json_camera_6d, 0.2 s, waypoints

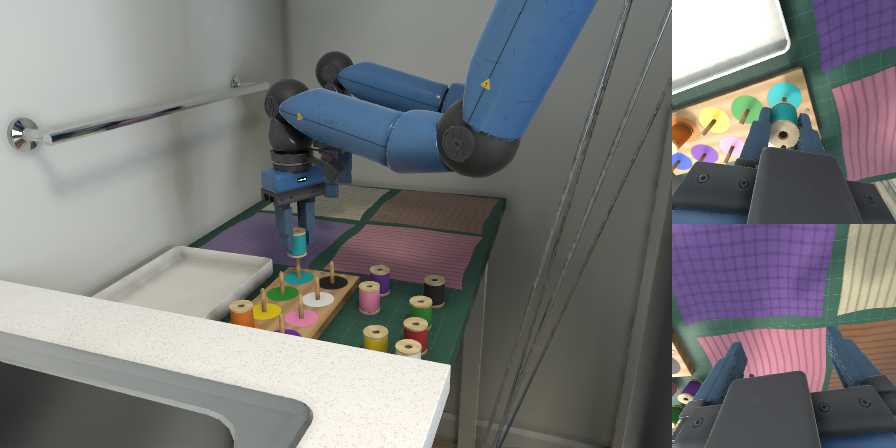R 5 -82 1158, 3 94 35, 27 -34 90, 94. L -66 25 945, 3 94 35, 78 -24 58, 30. Base. Camera 437, -3 -94 -35
{"right": {"position": [0.005, -0.082, 1.158], "rotation": [-0.962, -0.068, 0.264, 0.271, -0.341, 0.900], "gripper": 0.094}, "left": {"position": [-0.066, 0.025, 0.945], "rotation": [-0.630, -0.253, 0.734, 0.776, -0.238, 0.584], "gripper": 0.030}, "base": [0.000, 0.000, 0.000]}

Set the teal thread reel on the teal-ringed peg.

{"right": {"position": [0.004, -0.082, 1.158], "rotation": [-0.962, -0.068, 0.264, 0.271, -0.341, 0.900], "gripper": 0.094}, "left": {"position": [-0.066, 0.029, 0.947], "rotation": [-0.630, -0.254, 0.734, 0.776, -0.238, 0.584], "gripper": 0.027}, "base": [0.000, 0.000, 0.000]}
